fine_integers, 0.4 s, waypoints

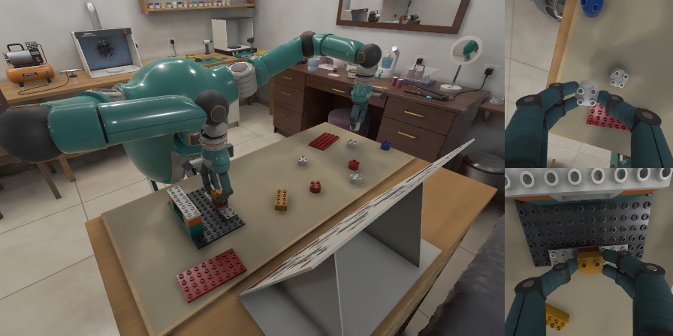R 417 -89 908, -5 -1 -100, -100 5 5, 29, tips 0 -22 145, 12 24 146, -12 24 146. L 419 505 931, 0 3 -100, 30 -95 -3, 22, tips 0 19 144, 12 -21 146, -12 -20 146. Base. Camera 886 -332 1334, -66 50 -56, 62 79 -2
41708,-8892,90774,21394,-22386,-447,2913,0,-2186,14489,1151,2435,14624,-1152,2441,14603,41911,50495,93060,-30710,-4781,-23,2237,0,1909,14436,1151,-2098,14608,-1152,-1979,14606,0,0,0

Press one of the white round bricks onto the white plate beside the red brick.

42199,-11010,95806,22310,-21456,-422,4658,0,-3194,14491,1152,3149,14624,-1152,3154,14603,40897,38632,93403,-30911,-3772,96,754,0,-41,13636,1152,-347,14008,-1152,-328,14006,13,-24,1
